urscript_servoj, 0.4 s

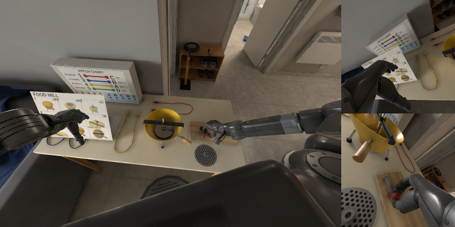R joints 58 73 -116 108 -8 -22 88, 327 -333 774, 0 0 -100, 94 34 0, 17, tips 15 29 124, 24 61 125, 6 61 125, -10 41 65, -21 39 59. L joints 77 72 -86 135 47 -72 70, 385 253 1029, 0 0 -100, -100 0 0, 96, tips 15 12 123, 21 -106 124, 4 -106 125, -13 -107 122, -28 -104 102. Torso joints 385. Base. Head -16 54. Camera 61 -20 1467, 56 -16 -81, -27 -96 0
servoj([1.0210, 1.2711, -2.0171, 1.8815, -0.1332, -0.3859, 1.5322]) # right
rq_move(210) # right
set_thumb([0.015, 0.029, 0.124]) # right
set_index([0.024, 0.061, 0.125]) # right
set_middle([0.006, 0.061, 0.125]) # right
set_ring([-0.010, 0.041, 0.065]) # right
set_little([-0.021, 0.039, 0.059]) # right
servoj([1.3449, 1.2615, -1.4925, 2.3646, 0.8233, -1.2568, 1.2191]) # left
rq_move(0) # left
set_thumb([0.015, 0.012, 0.123]) # left
set_index([0.021, -0.106, 0.124]) # left
set_middle([0.004, -0.106, 0.125]) # left
set_ring([-0.013, -0.107, 0.122]) # left
set_little([-0.028, -0.104, 0.102]) # left
set_torso([0.385])
set_base([0.000, 0.000, 0.0000])
set_head([-0.2734, 0.9473])

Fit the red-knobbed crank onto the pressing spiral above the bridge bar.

servoj([1.2310, 1.3663, -2.0994, 2.0490, 0.1493, -0.4503, 1.2919]) # right
rq_move(250) # right
set_thumb([0.015, 0.036, 0.123]) # right
set_index([0.023, 0.059, 0.125]) # right
set_middle([0.006, 0.057, 0.124]) # right
set_ring([-0.010, 0.041, 0.061]) # right
set_little([-0.021, 0.039, 0.056]) # right
set_base([0.000, 0.000, 0.0002])
